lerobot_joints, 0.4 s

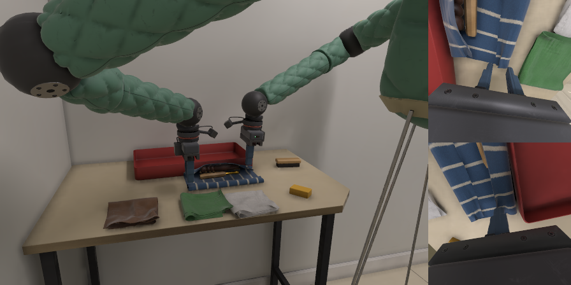R joints 74 34 -111 107 65 -63 20, 642 -57 51, 3 6 -100, 88 -47 0, 0. L joints 63 44 -94 104 64 -73 -51, 678 179 46, 0 0 -100, -90 43 0, 30. Torso joints 864. Base. Camera -55 697 417, 73 -62 -28, -65 -76 0
{"right_j1.pos": 74.4, "right_j2.pos": 33.6, "right_j3.pos": -110.8, "right_j4.pos": 107.2, "right_j5.pos": 65.2, "right_j6.pos": -63.1, "right_j7.pos": 19.6, "right_grip.pos": 0, "left_j1.pos": 62.7, "left_j2.pos": 44.2, "left_j3.pos": -94.3, "left_j4.pos": 104.4, "left_j5.pos": 63.6, "left_j6.pos": -72.7, "left_j7.pos": -50.6, "left_grip.pos": 27, "t1.pos": 864.4, "forward.pos": 0.0, "left.pos": 0.0, "turn_left.pos": 0.0}

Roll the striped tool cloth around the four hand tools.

{"right_j1.pos": 74.9, "right_j2.pos": 33.8, "right_j3.pos": -110.4, "right_j4.pos": 108.3, "right_j5.pos": 65.6, "right_j6.pos": -63.9, "right_j7.pos": 20.0, "right_grip.pos": 14, "left_j1.pos": 62.7, "left_j2.pos": 44.2, "left_j3.pos": -94.3, "left_j4.pos": 104.5, "left_j5.pos": 63.6, "left_j6.pos": -72.7, "left_j7.pos": -50.6, "left_grip.pos": 27, "t1.pos": 864.4, "forward.pos": -0.1, "left.pos": 0.0, "turn_left.pos": 0.0}
